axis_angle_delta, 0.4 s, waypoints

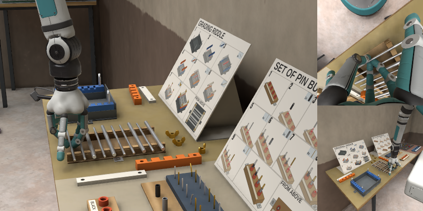R 396 -271 30, 0 -1 -100, 99 -12 0, 4, tips 0 -10 147, 106 -35 135, 6 8 147, -7 8 146, -106 -34 135. Base. Camera 145 -1547 578, 34 88 -33, 93 -37 -1

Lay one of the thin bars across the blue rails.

position: 0.1 0.1 4.2; rotation: 0.43 0.41 0.81 0.6; gripper: 0.0; thumb: 0.0 0.5 -0.3; index: -0.9 0.3 0.6; middle: -0.4 -0.5 -0.3; ring: 0.3 -0.4 -0.2; little: 0.6 0.2 0.5
base: 0.0 0.1 0.0
